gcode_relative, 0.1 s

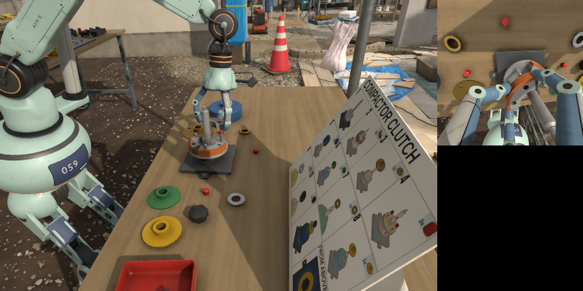R 503 167 108, -5 -17 -98, -25 -95 17, 56, tips 0 -7 143, 46 23 147, -45 24 147. Base. Camera 837 -500 480, -38 76 -52, 91 42 -6

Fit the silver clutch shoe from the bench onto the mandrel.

G91 G1 X0.1 Y0.0 Z-3.3 A0.0 B0.0 C0.0 S41.6
